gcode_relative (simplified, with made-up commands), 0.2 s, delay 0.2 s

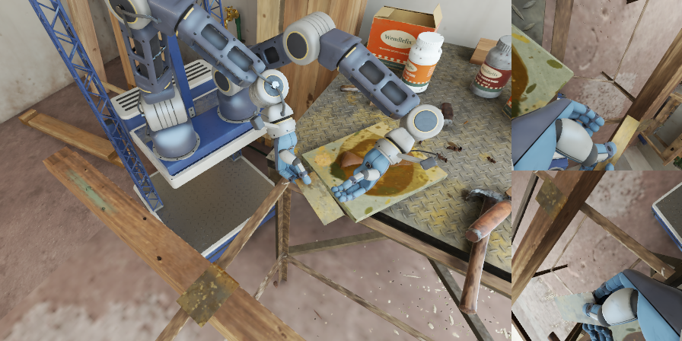R 710 -50 153, 98 -2 -20, -20 -24 -95, 0, tips 13 33 104, 17 43 105, 3 41 105, -10 38 102. L 777 4 137, -15 -98 9, 8 8 99, 28, tips 13 -19 104, 18 -59 105, 4 -60 105, -10 -60 102. Camera 981 -374 679, -53 38 -76, 64 77 -6

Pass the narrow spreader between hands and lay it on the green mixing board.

T2 G91 G1 X-1.8 Y-14.5 Z0.6 A2.4 B1.1 C-0.3 S19.3
T2 M100 (thumb) 0.1 -0.6 0.0
T2 M100 (middle) -1.0 -0.2 0.0
T2 M100 (ring) 0.0 1.5 0.0
